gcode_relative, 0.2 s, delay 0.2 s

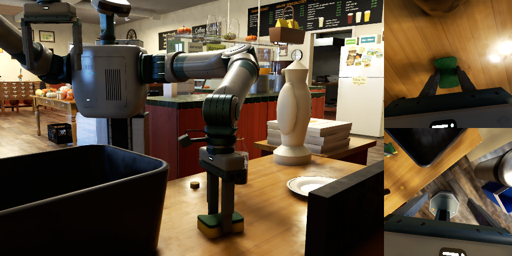R 522 5 1143, 0 0 -100, 0 -100 0, 128. L 702 475 781, 1 0 -100, -87 -50 -1, 51. Camera 1407 471 1115, -98 -8 -16, -8 100 0

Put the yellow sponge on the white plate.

T2 G91 G1 X-13.6 Y-7.5 Z0.2 A0.0 B0.0 C0.0 S48.8
